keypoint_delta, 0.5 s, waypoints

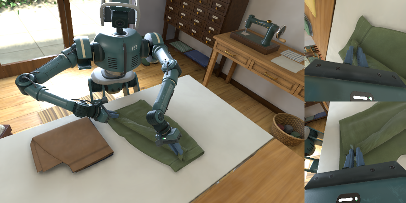R -101 801 824, 68 55 48, 58 -1 -81, 8. L 217 800 616, 61 75 -25, -64 66 39, 14. Base. Camera 1639, 8 64 77, 99 -12 0

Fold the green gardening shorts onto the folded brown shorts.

R491498506481500526517500475 L502493491489511507511488493 B500500500
